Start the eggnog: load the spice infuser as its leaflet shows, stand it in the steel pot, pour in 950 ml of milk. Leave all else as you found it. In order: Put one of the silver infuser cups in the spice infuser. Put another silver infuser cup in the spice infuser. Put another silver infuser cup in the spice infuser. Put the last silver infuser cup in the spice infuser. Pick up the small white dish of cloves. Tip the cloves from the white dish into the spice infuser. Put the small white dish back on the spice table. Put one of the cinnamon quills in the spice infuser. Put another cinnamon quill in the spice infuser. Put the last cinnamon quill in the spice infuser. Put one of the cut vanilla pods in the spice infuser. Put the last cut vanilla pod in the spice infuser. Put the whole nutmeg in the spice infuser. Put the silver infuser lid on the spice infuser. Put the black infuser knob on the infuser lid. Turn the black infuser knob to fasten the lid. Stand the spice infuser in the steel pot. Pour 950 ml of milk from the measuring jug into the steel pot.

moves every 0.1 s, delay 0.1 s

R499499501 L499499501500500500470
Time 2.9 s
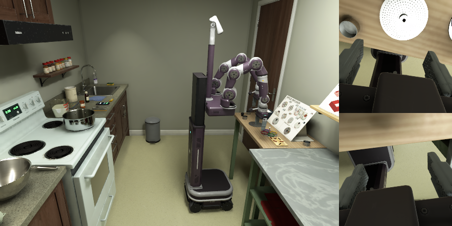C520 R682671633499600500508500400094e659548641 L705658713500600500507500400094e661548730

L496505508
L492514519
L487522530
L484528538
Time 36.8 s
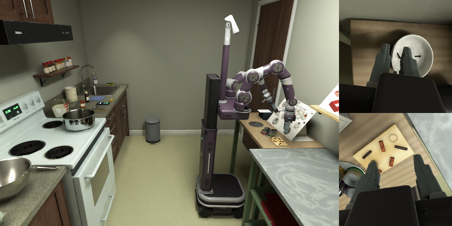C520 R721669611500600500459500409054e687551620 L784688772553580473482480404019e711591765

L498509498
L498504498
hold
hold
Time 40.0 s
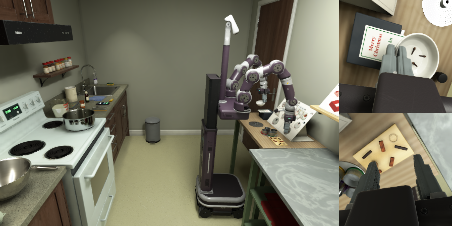C520 R721669611500600500459500409054e687551620 L738656747500591458400498495005e695553752

L481499478503518496500
L482499478503518496500
L483499477503518496500
L484498477502518496500
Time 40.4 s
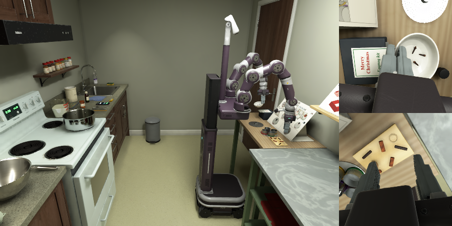C520 R721669611500600500459500409054e687551620 L729657738495593463403504523005e693548745

L485498477502518495500
L486498477502518495500
L486497476501518495500
L487497476500518494500
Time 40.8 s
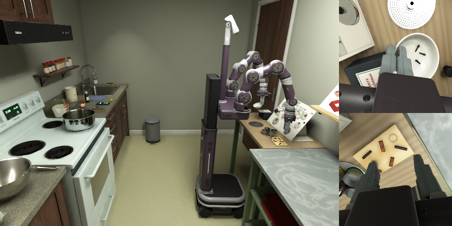C520 R721669611500600500459500409054e687551620 L723656727493595469414510550005e689544737

L487498476500518494500
L488498476500517494500
L489497476499517494500
L489497476499518494500
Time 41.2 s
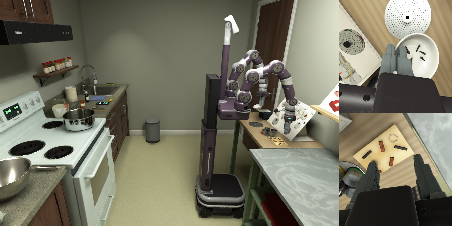C520 R721669611500600500459500409054e687551620 L718656716494596472432517572005e685541730

L490497476499518494500
L490497476498517494500
L490498475497517494500
L491497475497517494500
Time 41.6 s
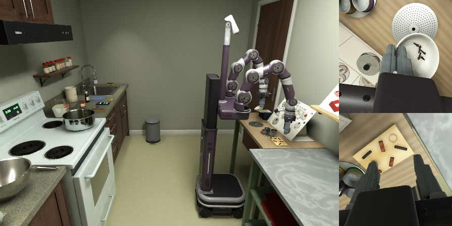C520 R721669611500600500459500409054e687551620 L713655705495596472456523587005e682540724

L492497475496518494500
L492497474496518494500
L492497474495517495500
L492497474495517495500
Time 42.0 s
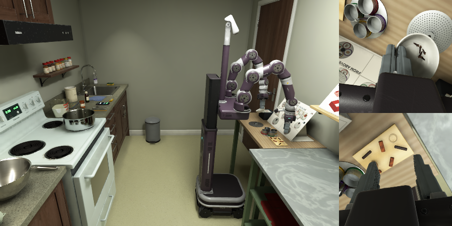C520 R721669611500600500459500409054e687551620 L709655694495595469484530594005e679539719

L493498475495518495500
L493499475494517495500
L493500474493517495500
L492502474493517496500
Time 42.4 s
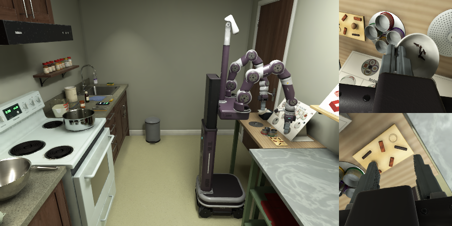C520 R721669611500600500459500409054e687551620 L706654682494593464512537592005e677541715

L493504475493517496500
L494506476493517496500
L494508477493517497500
L494510478492517497500
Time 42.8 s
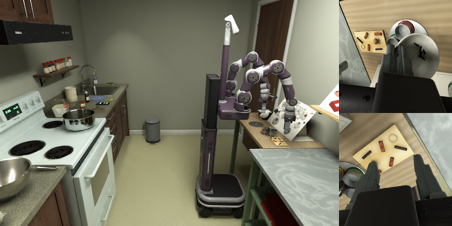C520 R721669611500600500459500409054e687551620 L703657671488590457539544581005e679545711

L495511478492517498500
L495513480492517498500
L495514481491517499500
L495515483491517499500
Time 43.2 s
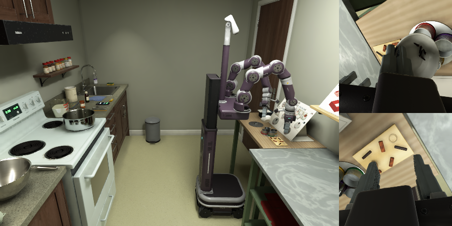C520 R721669611500600500459500409054e687551620 L701662661479585452560550562005e685552705

L496517484492517499500
L496518485492516500500
L497517487492515501500
L498510493495509501500
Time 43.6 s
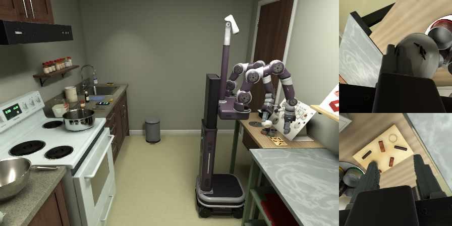C520 R721669611500600500459500409054e687551620 L699670654466579449574556538005e692563699

L499502499498503500500
hold
hold
hold
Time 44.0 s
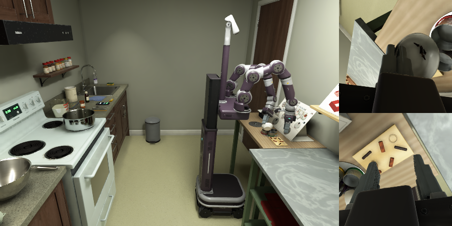C520 R721669610500600500459500409054e687551620 L698673652461577449576558529005e694567698

hold
L500500501
L500500501
hold
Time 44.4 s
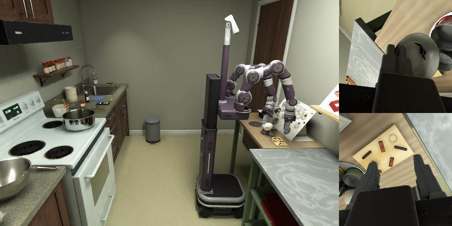C520 R721669610500600500459500409054e687551620 L698673652461577449576558529005e695567698

hold
L499498503495498500500
L499498506490496500500
Re501500500 L499498508489495501500e501509516
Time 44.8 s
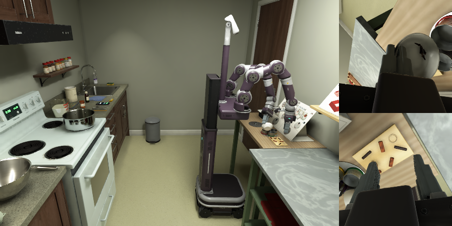C520 R721669610500600500459500409054e687551620 L698673652462574444575560527005e695567699

L499498508489496501500
L499498507489498501500
L500499507489499502500
L500500507488500502500
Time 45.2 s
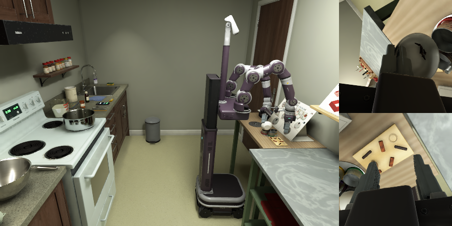C520 R721669611500600500459500409054e687551620 L699672655464562431573565520005e696571705

L500500507488500502500
L500500507488500502500
L501500507488500502500
L500500507489500503500
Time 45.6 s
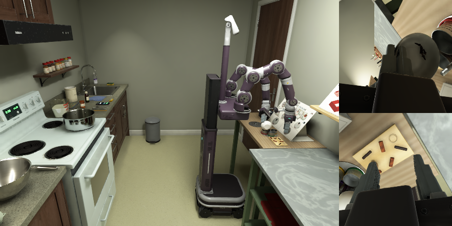C520 R721669611500600500459500409054e687551620 L699673658462547421571570508005e701579710

L500500507489500502500
L500500507488500502500
L500499507488500502500
L500498507488500502500
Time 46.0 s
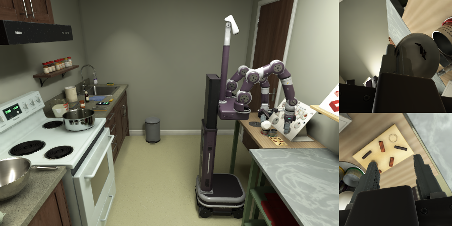C520 R721669611500600500459500409054e687551620 L700673661460531414568573495005e705587715

L500497507489500502500
L500496507489500502500
L500496507488500502500
L500497506488500502500
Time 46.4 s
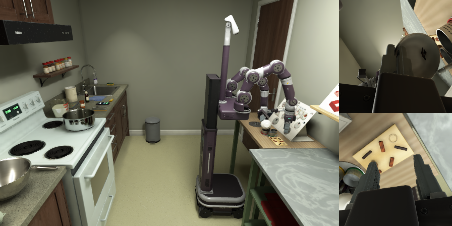C520 R721669611500600500459500409054e687551620 L701672664459514410566573482005e708596719

L500498506489500502500
L499498504493499502500
hold
hold
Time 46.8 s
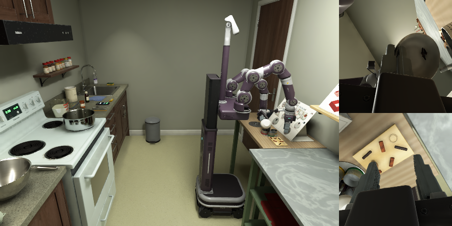C520 R721669611500600500459500409054e687551620 L701671666460501408564572473005e710603722

hold
hold
L498500502495500499500
L497500504490500500500
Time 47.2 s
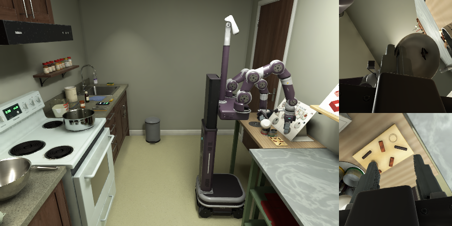C520 R721669611500600500459500409054e687551620 L701671666460500408564572472005e710603722

L497501505489499500500
L497502505489498500500
L498502505488498500500
L499501505489499500500
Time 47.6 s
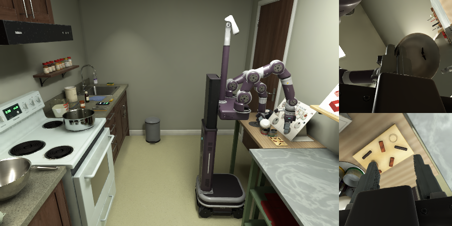C520 R721669611500600500459500409054e687551620 L700672668461485409564566461005e710612723

L499501503493499501500
hold
L498499500500500500500
hold
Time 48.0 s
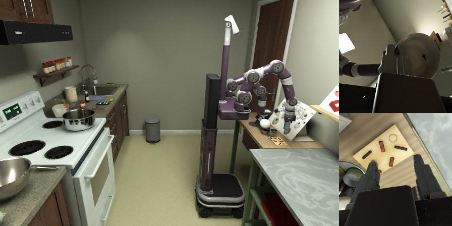C520 R721669611500600500459500409054e687551620 L700673669463477410564563457005e710619723

L499499500500500499500
L498498500499497496500
L496497501498495493500
L494498501498494491500
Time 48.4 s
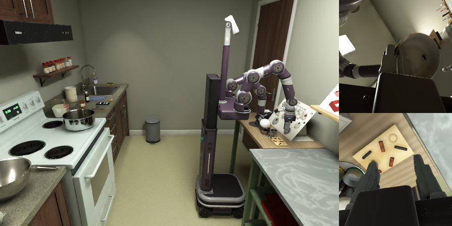C520 R721669611500600500459500409054e687551620 L700672669464478409568560458005e709618723

L494498501498494491500
L495499500498494491500
L495500499497494491500
L494502499497494491500
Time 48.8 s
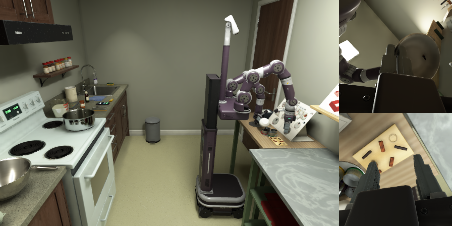C520 R721669611500600500459500409054e687551620 L698672669470479407580549464005e708616725

L495503499498495492500
L496502499499497495500
hold
hold
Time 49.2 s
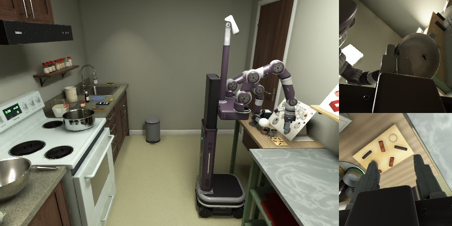C520 R721669611500600500459500409054e687551620 L696673669475479406586540468005e706617725

hold
L499501502501502496500
L499502503502504493500
L500503503501505492500
L500504502501505492500
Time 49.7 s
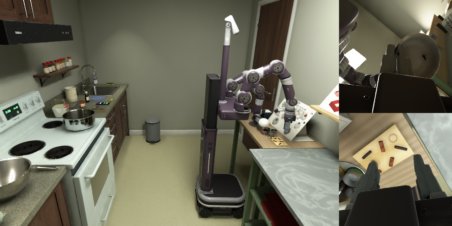C520 R721669611500600500459500409054e687551620 L696674669471482406587536466005e707616725

L500504502501505492500
L501504502500506492500
L501504502500506492500
L501504502500506491500
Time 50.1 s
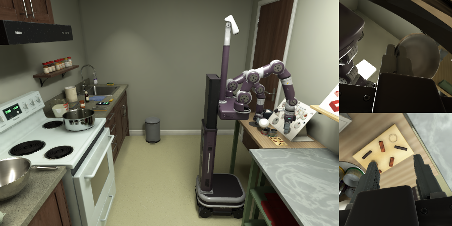C520 R721669611500600500459500409054e687551620 L697676670461487409588525459005e707616725

L501504502499506491500
L502504502499506492500
L502504502498506492500
L502504502498506491500
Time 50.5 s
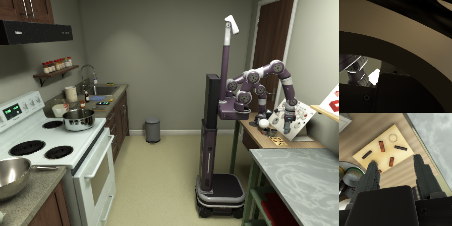C520 R721669611500600500459500409054e687551620 L698678671451492413586514451005e708617723

L502504502497506491500
L502504502497506492500
hold
hold
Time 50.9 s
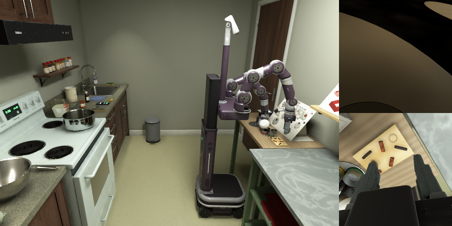C520 R721669611500600500459500409054e687551620 L699680672442496418582500442005e709619722

hold
hold
hold
L498499500499500499500
hold
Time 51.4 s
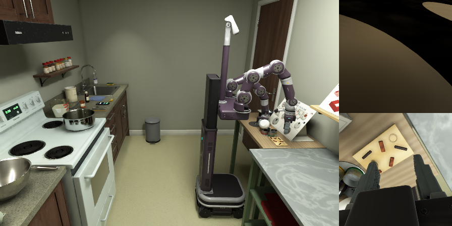C520 R721669611500600500459500409054e687551620 L699681672442496419581500442005e709619722

L499499501500500500500
hold
hold
L498493500506500505500
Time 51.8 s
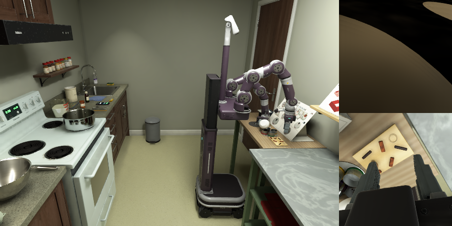C520 R721669611500600500459500409054e687551620 L699681672442496419581499442005e709619722

L497486501512499510500
L498482503514498511500
L499481504514498511500
L500482505514497512500
